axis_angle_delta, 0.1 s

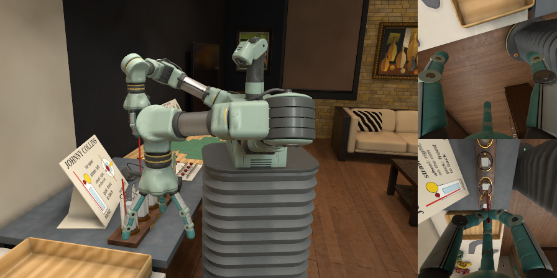R 435 -47 370, -1 1 -100, -70 72 1, 1, tips 0 -7 146, 8 5 147, -8 5 147. L 319 439 272, 0 0 -100, 0 -100 0, 142, tips 0 82 147, 71 -41 147, -71 -41 147. Base. Camera 251 1141 670, -6 -96 -26, -100 6 1

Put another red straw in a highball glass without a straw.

right position: 1.1 0.7 -1.8; rotation: 0.95 0.27 -0.16 0.3; gripper: 0.0; thumb: 0.0 0.5 -0.3; index: -0.9 -0.3 -0.4; middle: 0.8 -0.4 -0.4
left position: 0.0 0.0 0.0
base: 0.0 0.0 0.0
